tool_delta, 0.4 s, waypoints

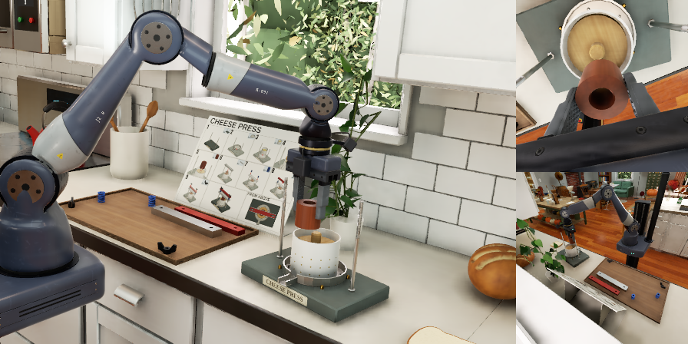R 130 352 1126, 0 100 0, 67 0 -74, 53. Base. Camera 539, 2 24 97, 100 -7 0

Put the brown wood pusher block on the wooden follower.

R531501512499501500490 B500501500
